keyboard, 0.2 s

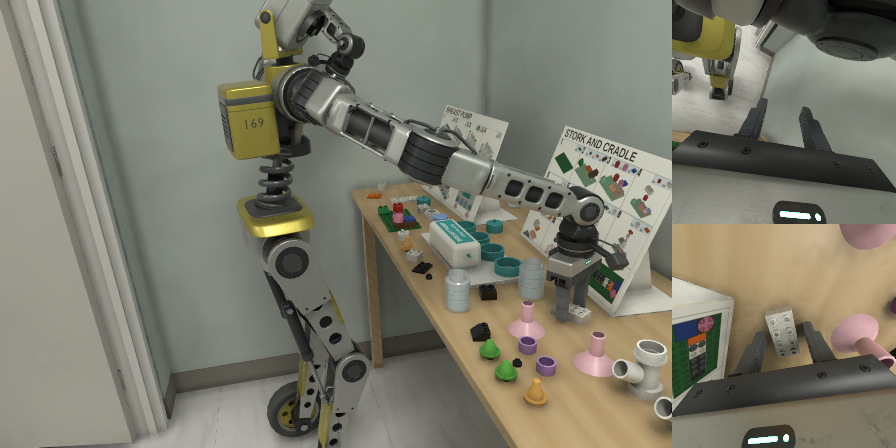R 408 533 836, 0 100 0, -79 0 -61, 52. L -85 200 1487, -59 78 20, -22 -39 89, 46. Base. Camera 552, -3 36 93, 100 9 0

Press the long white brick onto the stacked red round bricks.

R> f1 x40
